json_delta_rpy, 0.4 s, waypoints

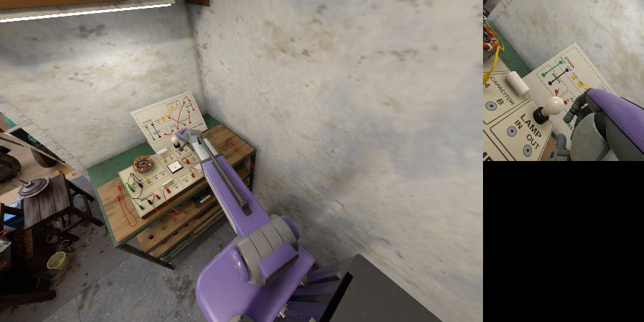R 813 -113 978, 35 -11 -93, 93 17 33, 7, tips 18 29 104, 18 66 105, 7 37 86, -8 31 79, -18 32 71. Base. Head -42 50. Camera 14 119 1673, 48 -43 -76, -67 -74 0

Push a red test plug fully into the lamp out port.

{"arm": {"position": {"x": 7.5, "y": -35.5, "z": -19.4}, "rotation": {"roll": -13.9, "pitch": 1.0, "yaw": 22.2}, "index": {"index_x": -0.3, "index_y": -0.1, "index_z": 0.0}, "middle": {"middle_x": 0.0, "middle_y": 0.2, "middle_z": 0.2}, "ring": {"ring_x": 0.0, "ring_y": 0.0, "ring_z": -0.2}, "little": {"little_x": 0.5, "little_y": 0.4, "little_z": -0.2}}, "base": {"forward": 0.1, "left": 0.1, "turn_left": 0.0}}
